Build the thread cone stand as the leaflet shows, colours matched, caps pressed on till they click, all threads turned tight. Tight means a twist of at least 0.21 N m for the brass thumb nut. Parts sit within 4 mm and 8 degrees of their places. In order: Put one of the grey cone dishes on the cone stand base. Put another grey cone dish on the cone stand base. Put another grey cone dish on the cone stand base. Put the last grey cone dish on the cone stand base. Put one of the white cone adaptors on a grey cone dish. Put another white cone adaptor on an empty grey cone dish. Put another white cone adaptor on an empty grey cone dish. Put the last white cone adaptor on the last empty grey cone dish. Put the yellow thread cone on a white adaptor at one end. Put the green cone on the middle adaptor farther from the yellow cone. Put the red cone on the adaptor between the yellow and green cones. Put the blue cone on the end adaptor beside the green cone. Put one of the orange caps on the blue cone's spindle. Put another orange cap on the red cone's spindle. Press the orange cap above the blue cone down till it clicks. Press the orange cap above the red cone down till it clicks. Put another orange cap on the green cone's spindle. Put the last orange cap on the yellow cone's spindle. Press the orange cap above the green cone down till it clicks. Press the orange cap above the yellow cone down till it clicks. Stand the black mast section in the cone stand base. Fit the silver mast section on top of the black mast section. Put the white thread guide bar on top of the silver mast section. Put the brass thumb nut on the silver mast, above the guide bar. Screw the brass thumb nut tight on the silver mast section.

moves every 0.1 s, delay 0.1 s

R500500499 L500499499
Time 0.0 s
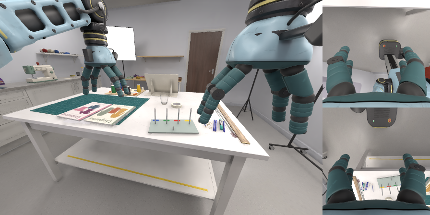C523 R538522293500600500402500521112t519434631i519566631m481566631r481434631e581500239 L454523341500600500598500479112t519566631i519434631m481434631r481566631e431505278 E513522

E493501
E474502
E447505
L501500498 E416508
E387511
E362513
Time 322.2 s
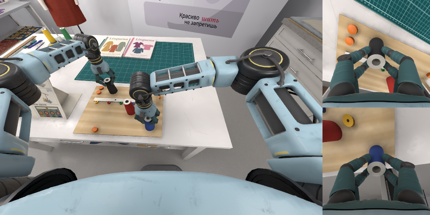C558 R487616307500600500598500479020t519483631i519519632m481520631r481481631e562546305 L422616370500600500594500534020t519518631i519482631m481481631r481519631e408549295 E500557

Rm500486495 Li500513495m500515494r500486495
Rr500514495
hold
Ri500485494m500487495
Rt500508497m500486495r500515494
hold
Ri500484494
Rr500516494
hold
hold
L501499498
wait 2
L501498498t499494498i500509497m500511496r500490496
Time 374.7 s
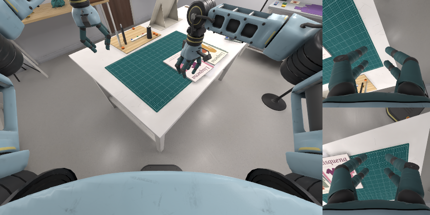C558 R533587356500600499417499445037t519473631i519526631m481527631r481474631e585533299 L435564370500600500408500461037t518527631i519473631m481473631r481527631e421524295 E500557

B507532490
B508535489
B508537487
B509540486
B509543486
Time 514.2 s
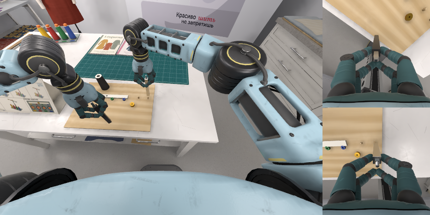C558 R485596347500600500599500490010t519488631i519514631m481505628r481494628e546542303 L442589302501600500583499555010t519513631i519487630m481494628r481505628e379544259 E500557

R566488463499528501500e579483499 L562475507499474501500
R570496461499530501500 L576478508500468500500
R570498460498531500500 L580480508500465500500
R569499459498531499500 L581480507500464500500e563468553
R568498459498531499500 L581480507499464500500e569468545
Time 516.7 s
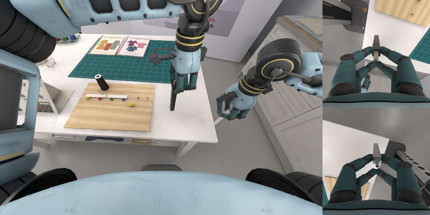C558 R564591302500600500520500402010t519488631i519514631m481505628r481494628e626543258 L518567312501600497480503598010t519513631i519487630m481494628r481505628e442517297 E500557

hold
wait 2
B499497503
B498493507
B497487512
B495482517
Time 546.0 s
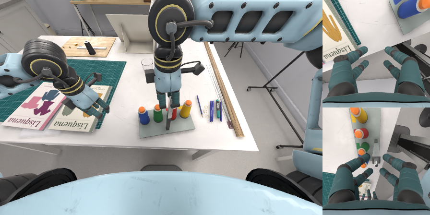C558 R506572303501600499517499402028t519478631i519522631m481517630r481483630e582520295 L441591303500600500590500457035t519526631i519474631m481474631r481526631e379545259 E500557

R501500499
hold
hold
R501488499m500501500 L498490499500504500500t500499500i500501500m500501500r500499500
R501474499t500494500i500506500m500507500r500494500 L493483500500510500500
R496456502501499501500r500493500 L484482502500525500500
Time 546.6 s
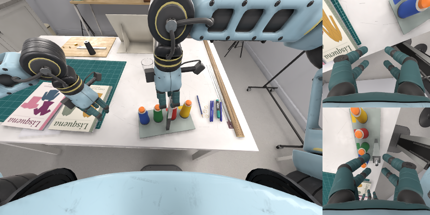C558 R506570303501600499517499402026t519479631i519521631m481521631r481479631e582520295 L440590302500600500589499454035t519525631i519474631m481474631r481526631e378545259 E500557

R491446506501494500500 L475489504500540501500
R484453511501477500500r500497500 L468495505501551501500
R479468515500459500500 L464499505501556501500
R474483519500445500500 L464500505500557501500
R470492522501439500500e463506509 L467502505500554501500
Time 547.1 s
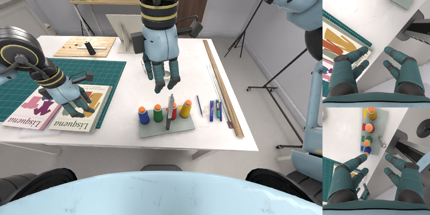C558 R500553307500600500545500411038t519473631i519527631m481527631r481473631e575515294 L429586305500600500546500411034t519525631i519475631m481475631r481525631e377546252 E500557

R468498524501437500500e462501504 L476509504500541501500
R468502524501437500500e462503503 L485515502500525501500
R470506522501437501500 L493514500500512501500
R473512520501439501500
R475524519501449501500
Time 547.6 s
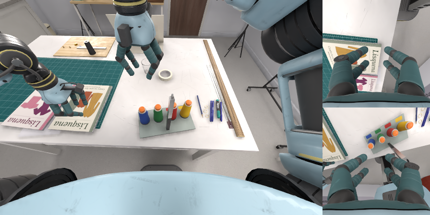C558 R487553317500600500598500481038t519473631i519527631m481527631r481473631e560517297 L420591306500600500501500400034t519525631i519475631m481475631r481525631e376548246 E500557

R477538518501462501500
R482556513501477501500
R489569508
R496577503
R500577501
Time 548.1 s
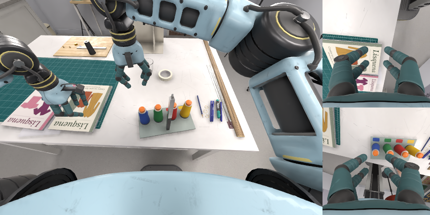C558 R479573323500600500597500524038t519473631i519527631m481527631r481473631e552527301 L420591306499600500500500400034t519525631i519475631m481475631r481525631e376548246 E500557

R501566499
R501551498
R501531498
hold
hold
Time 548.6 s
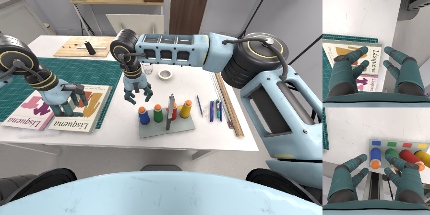C558 R479596324499600500597500524038t519473631i519527631m481527631r481473631e553539304 L420591306499600500501500400034t519525631i519475631m481475631r481525631e376548246 E500557

hold
hold
hold
B499502499
B498505499
B497509498
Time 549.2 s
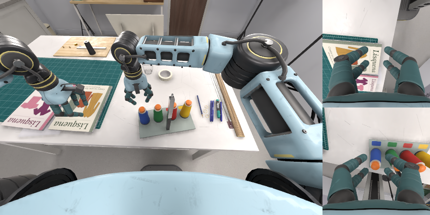C558 R479596324499600500597501524038t519473631i519527631m481527631r481473631e553539304 L420591306499600500501500400034t519525631i519475631m481475631r481525631e375548245 E500557

B497511497
B496514496
B495516496
B493519495
B492521494
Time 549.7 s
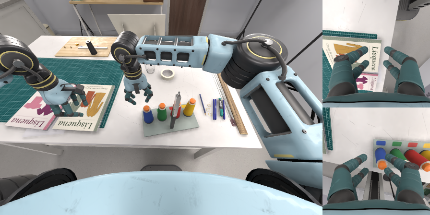C558 R479596324499600500597501524038t519473631i519527631m481527631r481473631e554539304 L420591306499600500501500400034t519525631i519475631m481475631r481525631e376548245 E500557

B492524493
B492527493
B491530492
B489532491
B488534490
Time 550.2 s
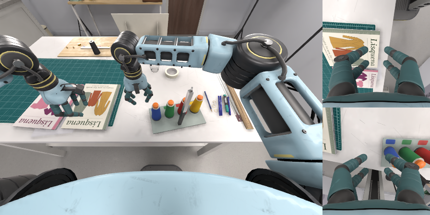C558 R478596324499600500597501524038t519473631i519527631m481527631r481473631e554539305 L420591306499600500501500400034t519525631i519475631m481475631r481525631e377548245 E500557

B488537490
B488539490
B487541489
B486543488
B485546488
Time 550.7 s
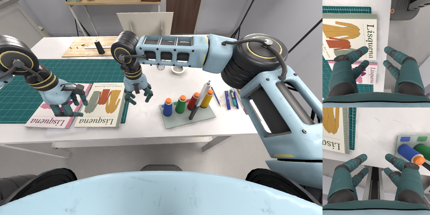C558 R478596324499600500597501524038t519473631i519527631m481527631r481473631e555539305 L420591306499600500501500400034t519525631i519475631m481475631r481525631e378548246 E500557

B484548487
B484550486
B483551486
B483553486
B482555485
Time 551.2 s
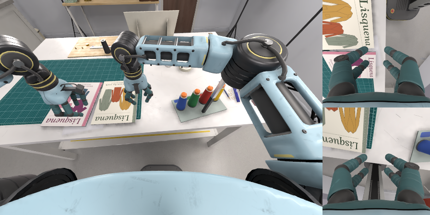C558 R479596324499600500597501524038t519473631i519527631m481527631r481473631e556539305 L420591306499600500501500400034t519525631i519475631m481475631r481525631e378548246 E500557

B482557485
B482558484
B481559484
B480561483
B480562483
